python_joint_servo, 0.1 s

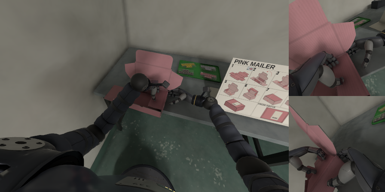R joints 35 20 -37 67 110 -55 3, 565 -2 61, -41 88 -23, 91 41 -8, 86, tips 15 -4 124, 21 98 126, 4 97 126, -12 97 122, -28 98 106. L joints 26 12 -27 114 13 -92 39, 534 73 92, 2 -23 -97, -100 0 -2, 47, tips 15 -16 124, 21 -78 125, 4 -78 126, -12 -79 121, -27 -81 109. Torso joints 658. Base. Head 16 51. Camera 122 21 584, 60 18 -78, 28 -96 0
right.servo_j([0.606, 0.353, -0.647, 1.168, 1.920, -0.959, 0.044])
right.gripper.move(0.086)
right.move_thumb(0.015, -0.004, 0.124)
right.move_index(0.021, 0.098, 0.126)
right.move_middle(0.004, 0.097, 0.126)
right.move_ring(-0.012, 0.097, 0.122)
right.move_little(-0.028, 0.098, 0.106)
left.servo_j([0.448, 0.212, -0.477, 1.994, 0.233, -1.600, 0.678])
left.gripper.move(0.047)
left.move_thumb(0.015, -0.016, 0.124)
left.move_index(0.021, -0.078, 0.125)
left.move_middle(0.004, -0.078, 0.126)
left.move_ring(-0.012, -0.079, 0.121)
left.move_little(-0.027, -0.081, 0.109)
torso.move(0.658)
base.move(0.000, 0.000, 0.000)
head.move(0.287, 0.889)

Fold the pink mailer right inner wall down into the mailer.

right.servo_j([0.677, 0.365, -0.710, 1.151, 1.893, -1.012, 0.238])
right.gripper.move(0.088)
right.move_thumb(0.015, -0.005, 0.124)
right.move_index(0.021, 0.097, 0.126)
right.move_middle(0.004, 0.098, 0.126)
right.move_ring(-0.012, 0.098, 0.122)
right.move_little(-0.028, 0.099, 0.105)
left.servo_j([0.448, 0.212, -0.476, 1.993, 0.236, -1.600, 0.677])
left.gripper.move(0.048)
left.move_index(0.021, -0.077, 0.125)
left.move_middle(0.004, -0.080, 0.126)
base.move(0.000, 0.000, -0.001)
head.move(0.286, 0.889)
